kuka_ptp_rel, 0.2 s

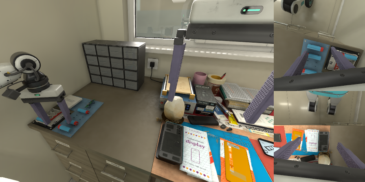R joints 138 10 -99 81 -44 98 -110, 372 -2 286, 0 0 -100, 0 100 0, 128. L joints 124 103 -108 113 -89 106 -138, 299 506 56, 1 -2 -100, -51 86 -2, 82. Torso joints 198. Base. Camera 149 41 429, 75 39 -53, 46 -89 0

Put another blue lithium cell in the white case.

R: PTP_REL {A1 -0.06, A2 0.02, A3 -0.03, A4 0.07, A5 -0.04, A6 -0.07, A7 0.01}
L: PTP_REL {A1 -0.07, A2 -0.52, A3 -1.13, A4 1.34, A5 0.72, A6 -1.07, A7 -13.00}
